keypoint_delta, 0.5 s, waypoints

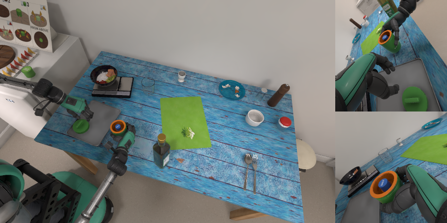R -212 832 437, -55 41 73, 79 -3 62, 65, tips 15 3 124, 21 83 126, 4 84 125, -13 85 121, -28 88 110. L -390 794 476, 1 100 2, -99 1 10, 35, tips 15 -22 124, 24 -72 125, 6 -72 125, -10 -40 66, -22 -39 60. Base. Camera 923, 3 84 55, 100 -3 0

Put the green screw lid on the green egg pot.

R500500500512499508489500490t500521499i500487499m501493499r501497500l500501500 L446527514501500515501500480t500500500i500500500m500500500r500500500l500500500 B500500500
